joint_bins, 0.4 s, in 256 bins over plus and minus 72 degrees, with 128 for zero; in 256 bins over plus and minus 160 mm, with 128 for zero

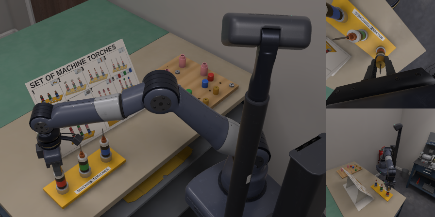R joints -60 54 45 0 81 167, 367 521 127, 1 0 -100, -96 30 0, 24. Torso joints 520. Base. Camera -514 693 1147, 62 -40 -67, -54 -84 0

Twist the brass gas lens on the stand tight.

128 128 128 128 128 85 91 128 128 128 128
